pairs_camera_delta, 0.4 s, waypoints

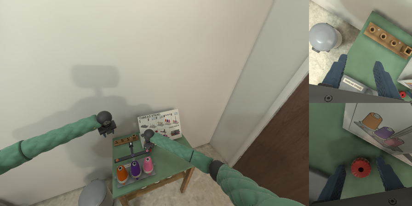R -45 429 940, 0 84 54, 49 -47 74, 54. L -344 234 781, -17 68 71, 80 -32 51, 47. Camera 886, 0 -84 -54

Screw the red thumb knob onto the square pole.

R: position x=+0 y=+0 z=+0 rotation rx=-0.1 ry=-0.4 rz=+0.2 grip=-4 | L: position x=+0 y=+0 z=+0
